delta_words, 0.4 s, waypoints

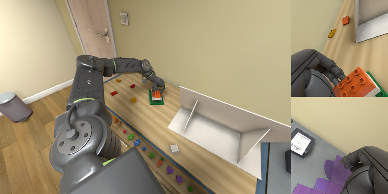R 570 234 -110, 0 100 0, 82 0 58, 81, tips 13 -10 103, 18 89 104, 3 90 105, -11 90 102, -24 88 86. L 85 479 581, 2 100 1, -100 2 -1, 31, tips 10 -9 104, 19 -52 106, 4 -52 105, -9 -36 47, -18 -35 42. Base. Head 55 42. Camera 571, 0 67 74, 100 0 0

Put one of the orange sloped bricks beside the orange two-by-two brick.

R right 0 L left 10 up 21 away 2 ccw 1 open 31t503511500i501477500m501477500r500502506l500502506 B500500500
